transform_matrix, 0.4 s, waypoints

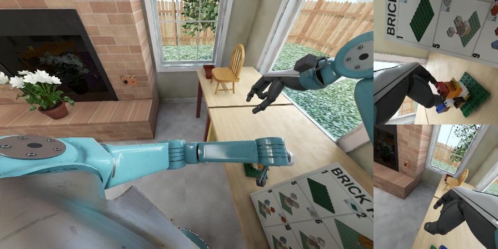R 540 67 346, -22 31 -93, 82 57 0, 27, tips 15 18 125, 16 75 126, 6 43 74. L 550 -71 132, 45 26 -85, -50 86 0, 14, tips 16 -27 124, 15 -67 125, 7 -45 63. Base. Head 36 46. Camera 156 47 584, 56 41 -72, 59 -81 0
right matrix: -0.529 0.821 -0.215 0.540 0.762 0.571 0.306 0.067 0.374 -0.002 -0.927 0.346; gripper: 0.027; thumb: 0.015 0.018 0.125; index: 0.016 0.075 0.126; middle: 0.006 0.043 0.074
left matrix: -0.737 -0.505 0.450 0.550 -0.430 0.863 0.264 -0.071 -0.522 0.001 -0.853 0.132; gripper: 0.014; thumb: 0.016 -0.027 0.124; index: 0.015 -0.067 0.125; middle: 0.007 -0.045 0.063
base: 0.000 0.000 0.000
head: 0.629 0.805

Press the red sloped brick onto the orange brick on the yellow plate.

right gripper: 0.026; middle: 0.006 0.044 0.074
left matrix: -0.750 -0.478 0.457 0.550 -0.406 0.878 0.253 -0.069 -0.522 0.004 -0.853 0.134; gripper: 0.000; thumb: 0.018 -0.045 0.119; index: 0.018 -0.049 0.120
